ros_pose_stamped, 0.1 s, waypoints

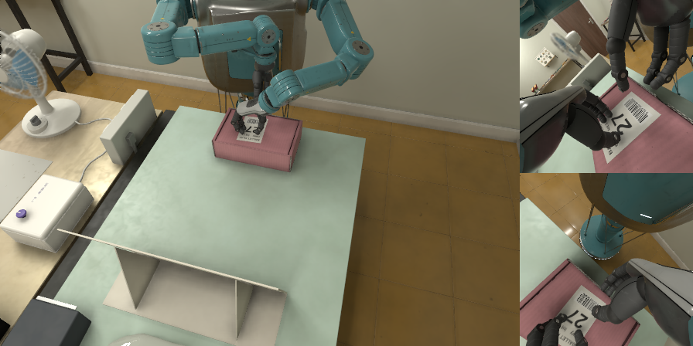R 410 -15 122, 60 -23 -76, -71 29 -65, 32, tips 15 23 124, 21 71 125, 4 70 125. L 493 -48 90, -2 -4 -100, 38 92 -4, 30, tips 15 -25 124, 21 -70 126, 4 -69 125. Base. Camera 1286 -83 850, -63 5 -78, 11 99 -3
right_pose: {position: {x: 0.4096, y: -0.0148, z: 0.1225}, orientation: {x: -0.527, y: 0.777, z: -0.282, w: 0.197}}
right_gripper: {position: 0.0324}
right_thumb: {thumb_x: 0.0150, thumb_y: 0.0230, thumb_z: 0.1244}
right_index: {index_x: 0.0210, index_y: 0.0706, index_z: 0.1252}
right_middle: {middle_x: 0.0043, middle_y: 0.0702, middle_z: 0.1249}
left_pose: {position: {x: 0.4927, y: -0.0485, z: 0.0899}, orientation: {x: -0.194, y: -0.981, z: 0.019, w: 0.004}}
left_gripper: {position: 0.0297}
left_thumb: {thumb_x: 0.0151, thumb_y: -0.0247, thumb_z: 0.1241}
left_index: {index_x: 0.0212, index_y: -0.0695, index_z: 0.1255}
left_middle: {middle_x: 0.0040, middle_y: -0.0692, middle_z: 0.1252}
base: {forward: 0.0000, left: 0.0000, turn_left: 0.000}

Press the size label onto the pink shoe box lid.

right_pose: {position: {x: 0.4108, y: -0.0149, z: 0.1225}, orientation: {x: -0.528, y: 0.776, z: -0.285, w: 0.194}}
right_gripper: {position: 0.0334}
right_thumb: {thumb_x: 0.0152, thumb_y: 0.0227, thumb_z: 0.1241}
right_index: {index_x: 0.0210, index_y: 0.0707, index_z: 0.1252}
right_middle: {middle_x: 0.0043, middle_y: 0.0705, middle_z: 0.1250}
left_pose: {position: {x: 0.4931, y: -0.0480, z: 0.0862}, orientation: {x: -0.187, y: -0.982, z: 0.022, w: 0.002}}
left_gripper: {position: 0.0313}
left_thumb: {thumb_x: 0.0141, thumb_y: -0.0227, thumb_z: 0.1251}
left_index: {index_x: 0.0212, index_y: -0.0689, index_z: 0.1257}
left_middle: {middle_x: 0.0039, middle_y: -0.0698, middle_z: 0.1258}
base: {forward: 0.0002, left: -0.0001, turn_left: 0.000}
